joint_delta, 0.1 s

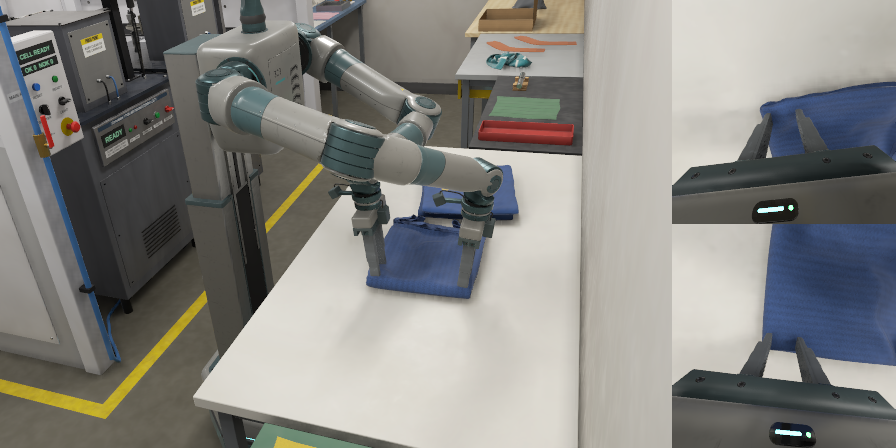R joints 89 32 -114 85 -84 69 -129, 634 -220 864, -11 0 -99, 0 100 0, 44. L joints 68 -13 -94 92 -118 93 105, 423 -223 864, 10 0 -99, 0 100 0, 44. Torso joints 771. Base. Camera 795 -1426 1687, -32 81 -49, 94 33 -7

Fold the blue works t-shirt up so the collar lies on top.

R501498493498503494498500 L499501498498499498499500 T499 B500500500
